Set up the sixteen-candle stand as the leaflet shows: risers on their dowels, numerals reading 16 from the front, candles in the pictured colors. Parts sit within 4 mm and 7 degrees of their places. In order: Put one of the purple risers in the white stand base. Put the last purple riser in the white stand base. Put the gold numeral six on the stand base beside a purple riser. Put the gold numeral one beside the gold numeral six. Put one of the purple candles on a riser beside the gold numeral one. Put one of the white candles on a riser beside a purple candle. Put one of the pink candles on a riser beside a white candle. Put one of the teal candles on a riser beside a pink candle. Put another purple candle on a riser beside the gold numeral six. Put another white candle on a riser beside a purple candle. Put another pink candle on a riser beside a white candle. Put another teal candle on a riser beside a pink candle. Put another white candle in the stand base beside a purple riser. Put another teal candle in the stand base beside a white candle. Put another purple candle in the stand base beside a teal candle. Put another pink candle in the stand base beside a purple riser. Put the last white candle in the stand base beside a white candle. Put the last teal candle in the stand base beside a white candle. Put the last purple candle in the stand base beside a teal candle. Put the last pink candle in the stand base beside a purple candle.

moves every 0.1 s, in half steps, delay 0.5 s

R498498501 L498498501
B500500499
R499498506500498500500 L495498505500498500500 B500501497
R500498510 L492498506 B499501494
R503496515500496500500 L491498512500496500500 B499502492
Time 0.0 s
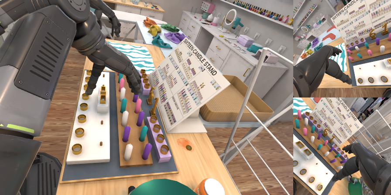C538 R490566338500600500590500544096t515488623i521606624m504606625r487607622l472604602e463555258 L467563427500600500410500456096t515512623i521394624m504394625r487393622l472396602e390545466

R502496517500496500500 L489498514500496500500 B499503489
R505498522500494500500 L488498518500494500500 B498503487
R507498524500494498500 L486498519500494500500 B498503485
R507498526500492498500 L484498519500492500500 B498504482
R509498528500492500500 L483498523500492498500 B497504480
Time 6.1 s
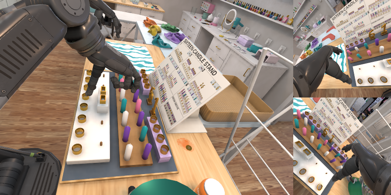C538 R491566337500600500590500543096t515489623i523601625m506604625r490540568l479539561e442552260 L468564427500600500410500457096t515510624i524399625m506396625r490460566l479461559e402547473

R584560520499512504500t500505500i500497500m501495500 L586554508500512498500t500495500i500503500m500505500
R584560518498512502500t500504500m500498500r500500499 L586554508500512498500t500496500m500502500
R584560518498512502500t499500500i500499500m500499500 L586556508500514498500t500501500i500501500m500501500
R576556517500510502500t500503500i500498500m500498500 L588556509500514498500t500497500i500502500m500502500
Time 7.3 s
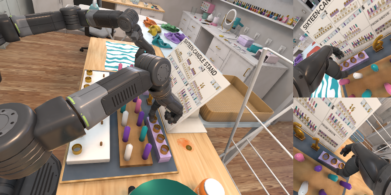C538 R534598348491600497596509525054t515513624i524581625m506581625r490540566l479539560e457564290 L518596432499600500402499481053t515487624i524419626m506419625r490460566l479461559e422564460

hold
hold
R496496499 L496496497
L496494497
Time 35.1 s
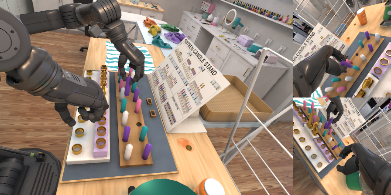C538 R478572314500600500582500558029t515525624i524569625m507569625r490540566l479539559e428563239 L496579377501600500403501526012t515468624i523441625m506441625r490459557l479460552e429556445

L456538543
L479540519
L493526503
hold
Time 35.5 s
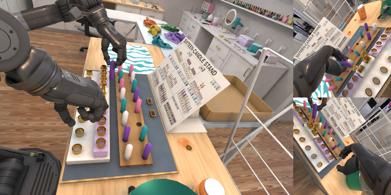C538 R477572313500600500582500558029t515525624i524569625m507569625r490540566l479539559e428563239 L481576391501600500403501526012t515468624i523441625m506441625r490459556l478459551e420556459

hold
hold
hold
L497506504496500497500
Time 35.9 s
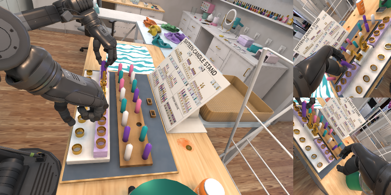C538 R477572314500600500582500558029t515525624i524569625m507569625r490540566l479539559e428563239 L473583399500600500403500526011t514468624i524440626m506442625r490457556l478458551e413561470

L499514504493500495500
L497520504
L498522502t501489497i499507498m500504498
L498522500t500496499i500502499m500501499
L498522500t500501500i500499500m500499500
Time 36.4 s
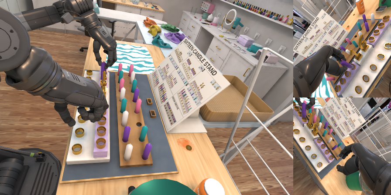C538 R478572313500600500582500558029t515525624i524569625m507569625r490540566l479539559e428563239 L473584399500600500403500526011t514468624i524440626m506442625r490457556l478458551e413561470

L498512502t500501500i500499500m500499500
Lt500502500i499498500m500498500
L498494502t500502500i499498500m500497500
L498490502t500506500i500493500m500492500r500501501l500501501
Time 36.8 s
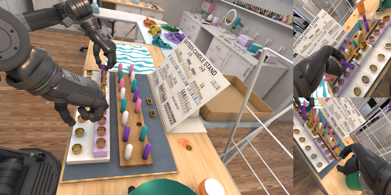C538 R478572314500600500582500558029t515525624i524569625m507569625r490540566l479539559e428563239 L473588399502600497403503526012t514468624i524440626m506442625r490457556l478458551e411565472

L500478502t501506500i500493500m500492500r500501502l500500503
L507466507t501504500i500495500r500502506l500501504
L528472527t501501500r500501504l501502506
L549488545502500500500r500503504e498498502
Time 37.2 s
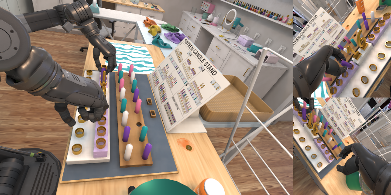C538 R478572313500600500582500558029t515525624i524569625m507569625r490540566l479539559e428563239 L473591399502600497403503526015t514470624i524438626m506441625r490457556l478458551e411566473

L561510557r500502503l501500502e497506504
L567522562502500500500m501499500r500501503l500500502
L567532562502500502500
L569532562r500500502
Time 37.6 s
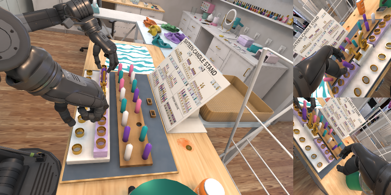C538 R478572313500600500582500558029t515525624i524569625m507569625r490540566l479539559e428563239 L474587399502600497403503526029t515476624i524431626m506432625r490458558l478458554e411565472

L563532557502500500500r500499502
L560528555l501501501
L546522542
L530512529
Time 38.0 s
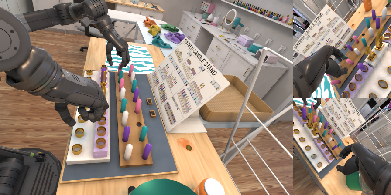C538 R478572313500600500582500558029t515525624i524569625m507569625r490540566l479539559e428563239 L486588410501600498403502526029t515475624i523431626m506431625r490461563l478460558e411566472

L514504514
hold
hold
hold
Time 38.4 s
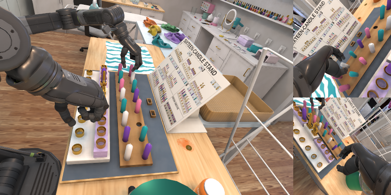C538 R478572314500600500582500558029t515525624i524569625m507569625r490540566l479539559e428563239 L500595422500600499403500526030t515475624i523431626m507431625r490460566l478461559e414570471

L498518502502500500500t500494500i500507499m500505500
L498536502t500489500i500512499m500510500
L498544500t500489500i500511500m500511500e493514507
L498536500t500497499i500501500m500501500l500500499
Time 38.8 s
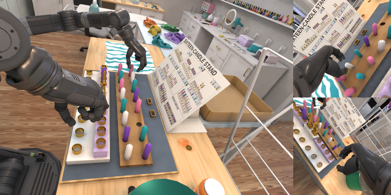C538 R477572314500600500582500558029t515525624i524569625m507569625r490540566l479539559e428563239 L505597426500600499403500526030t515475624i523431626m507431625r490460566l479461560e415571470

L496522501t501493498i499503499m499501499r500500498l500500498
L498512502t502491497i499504498r500500497l500500497
Lt502490497i499507498m500505498r500500497
L498498500t502489497i499508498r500500497l501499497
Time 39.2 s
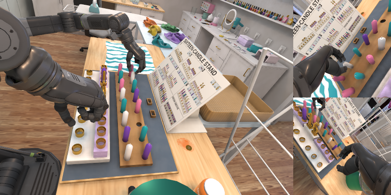C538 R478572313500600500582500558029t515525624i524569625m507569625r490540566l479539559e428563239 L505602426500600500403500526015t515468624i524439625m507438625r490460566l479461560e415573470

L498478500t502489497r500500497
L496452499t502487496i499508497m500505498r500500497l501499498
L494416497t501490498i499507498m500503499r500500497l500500498
L485398493l500500498
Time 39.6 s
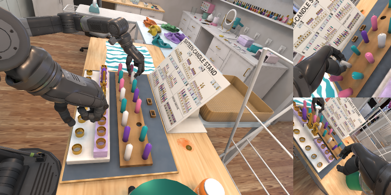C538 R477572313500600500582500558029t515525624i524569625m507569625r490540566l479539559e427563239 L505606426500600500403500526013t515467624i524439625m506439625r490460564l479461558e414574471

L462398484r500499497l500500498
L438418471t502490497l500499498
L416452459e472472520
L402486455t502489496i498508497m499504498r499499499l500499499e465486529
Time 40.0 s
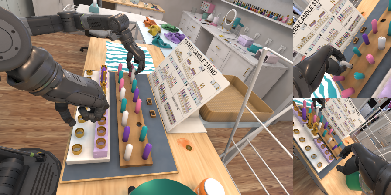C538 R478572314500600500582500558029t515525624i524569625m507569625r490540566l479539559e428563239 L505600426500600500403500526012t515467624i524440625m507439624r490460560l479460555e415573470

L398508453t502487496m499505498l500499499e467500529
L406516456t503486496i498509497r500499499e472502524
L425516463r500498499
L449510477
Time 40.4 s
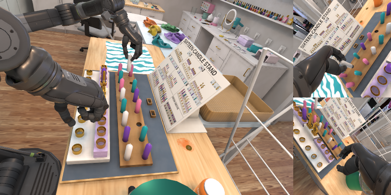C538 R478572313500600500582500558029t515525624i524569625m507569625r490540566l479539559e427563239 L496581422501600500403500526013t514467624i524439626m507439625r490459557l479460552e414565470

L474506487
L490502496t502489496m500504499
Lt502491497i498508497m500503499
hold
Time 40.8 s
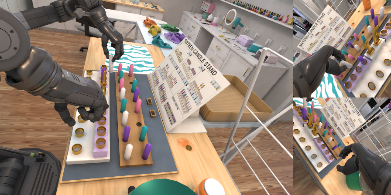C538 R478572314500600500582500558029t515525624i524569625m507569625r490540566l479539559e428563239 L476583412501600500403501526012t515467624i524440625m506439625r490458556l478458551e407563475

hold
L498504502498500500500i499507498
L498514502496498501500
L497522504
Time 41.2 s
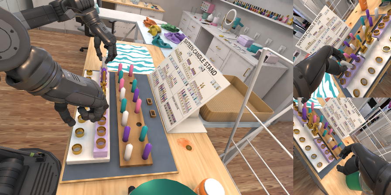C538 R478572314500600500582500558029t515525624i524569625m507569625r490540566l479539559e428563239 L471584410500600500403500526012t515467624i524439626m506439625r490457556l478458551e405563477

L498522502t501492498i499506498m500502499
L498522500t500497500i500502500m500501500
L496522499t500501500i500499500m500499500
Lt500501500
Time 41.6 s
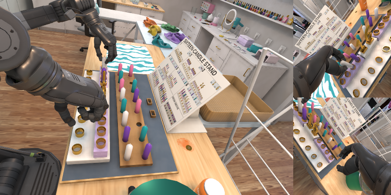C538 R478572313500600500582500558029t515525624i524569625m507569625r490540566l479539559e428563239 L471585410500600499403500526013t515467624i524439625m506440625r490457556l478458551e405564477

L498500502t500502500i500498500m500498500
L498494502t500502500i500497500m500497500
L500492502t500505500i500493500m500494500r500501501l500501501
L503480505t500505500r500501502
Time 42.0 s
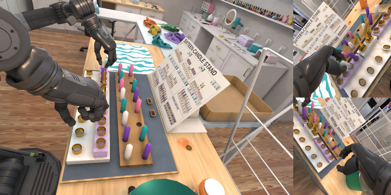C538 R478572314500600500582500558029t515525624i524569625m507569625r490540566l479539559e428563239 L471590410499600498403500525014t515468625i524439626m506439625r490457556l478458551e404566478

L512472514m500496501r500502506l501502505
L530482538r500501504l501501504
L547504557m500499500r500501507l501502504
L561518571502500498500l500501504
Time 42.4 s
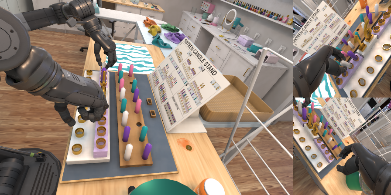C538 R478572314500600500582500558029t515525624i524569625m507569625r490540566l479539559e428563239 L471591410499600498403500525019t514470625i524436626m506436625r490457556l478458551e404567478

L563522573r500501503
L563524573r500500502e502510500
L563524571
L559520569
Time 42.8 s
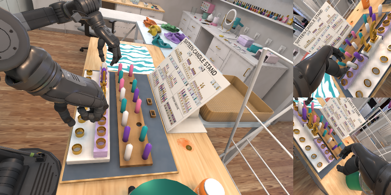C538 R477572313500600500582500558029t515525624i524569625m507569625r490540566l479539559e428563239 L476587415499600498403500525028t514474625i524431626m506432626r490459561l479460555e404566478

L556520564l501500501
L544514550
L527510533
L511502516502500498500
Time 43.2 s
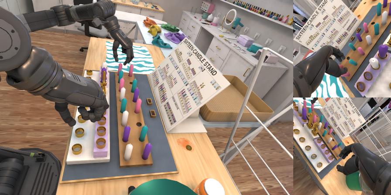C538 R478572314500600500582500558029t515525624i524569625m507569625r490540566l479539559e428563239 L491593432500600499403500525029t514475625i524431626m506431625r490460566l478461559e405570478

L503498505
hold
L498498500
hold
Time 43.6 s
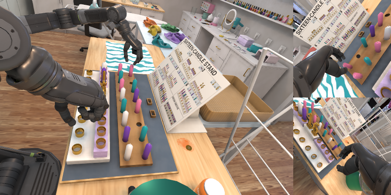C538 R478572314500600500582500558029t515525624i524569625m507569625r490540566l479539559e428563239 L500597442500600499403500526029t514475625i524431626m506431625r490460566l479461560e408572476

hold
L498516500t501496500i500504500m500502500
L498534500t501491500i500510500m500508500
L498544500t501493500i500508500m500506500
L498538500t500494499i499503499m500502500r500500499l500499499
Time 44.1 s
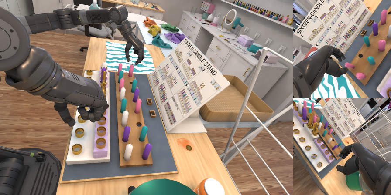C538 R477572314500600500582500558029t515525624i524569625m507569625r490540566l479539559e428563239 L502597444500600500403500526029t514475625i524431626m506431625r490460566l479461560e408572476

L496522499t501490497i499505498m500504498r500500497l500500498
Lt501485495i499507497m500507497l501500497
L498500502t501487496i499507498r500500497l501500497
L500496500r500500497
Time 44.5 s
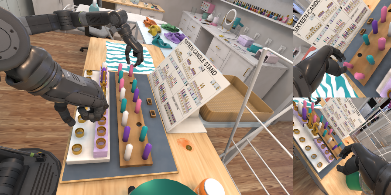C538 R478572314500600500582500558029t515525624i524569625m507569625r490540566l479539559e428563239 L502603444500600500403500525015t515468625i524438626m506437625r490460566l479461560e408575476

L498476500r500500497l500500497
L496452499r500500497
L490420496r500500497l500500498e505460493
L480402487r500499497l500499498e503452492
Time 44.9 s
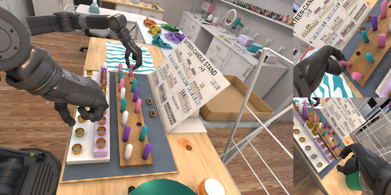C538 R477572314500600500582500558029t515525624i524569625m507569625r490540566l479539559e428563239 L501606443500600500403500525012t516466624i524439625m506438625r490460564l479461557e407576477

L456406470e492458501
L435426455e478470511
L418458444r499499498l500499499
L409486438
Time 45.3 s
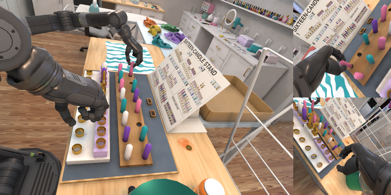C538 R478572314500600500582500558029t515525624i524569625m507569625r490540566l479539559e428563239 L501600444500600500403500525012t515466624i524440625m506438625r490460560l479461554e408575476

L407504438
L415508441r500499499l500499499
L433506452
L453504468
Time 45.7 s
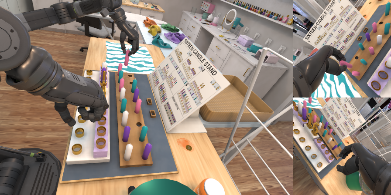C538 R478572314500600500582500558029t515525624i524569625m507569625r490540566l479539559e428563239 L492583436501600500403501525012t515466624i524440625m506438625r490459558l479460552e406566477

L474502484
hold
hold
hold
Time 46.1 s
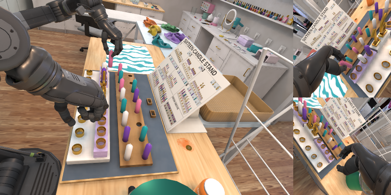C538 R477572314500600500582500558029t515525624i524569625m507569625r490540566l479539559e428563239 L474583424501600501403501525012t515466624i524440625m506438625r490458556l478459551e399566481

hold
L496506499e493500505
L496516499498500498500e491506507
L496522499e491508507
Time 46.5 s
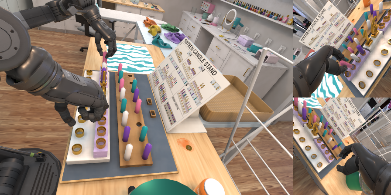C538 R478572314500600500582500558029t515525624i524569625m507569625r490540566l479539559e428563239 L470584421500600500403500525012t515466624i524440625m506438625r490457556l478458551e398566482

L496524499500500498500t500491497i499504499m500505498
L498524500t500497499i500501499m500502499
L498522500t500501500i500499500m500499500
Lt500501500
Lt500502500i500498500m500498500
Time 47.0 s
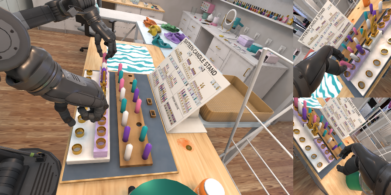C538 R478572313500600500582500558029t515525624i524569625m507569625r490540566l479539559e428563239 L469586421501600500403501525012t515466624i524440625m506438625r490457556l478458551e397566482

L498496502t500502500i500497500m500497500
L498492502t500507500i500494500m500494500r500501501l500501501
L498478500r500503503
L502462500i500496500m500498500r500502506l501502505
